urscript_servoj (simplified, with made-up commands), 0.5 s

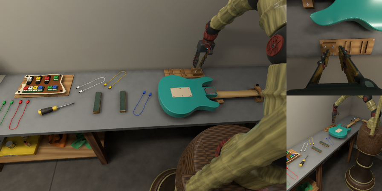R joints 8 47 22 69 1 40 -10, 742 -102 113, 5 0 -100, -2 100 0, 32. Torso joints 392. Base. Camera -89 362 832, 62 -7 -78, -7 -100 3
servoj([0.1472, 0.8142, 0.3815, 1.1980, 0.0125, 0.6895, -0.1744])
rq_move(193)
set_torso([0.392])
set_base([0.000, 0.000, 0.0000])

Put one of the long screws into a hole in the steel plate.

servoj([0.1467, 0.8772, 0.3711, 1.1340, 0.0321, 0.6575, -0.1882])
set_base([0.000, 0.000, -0.0001])
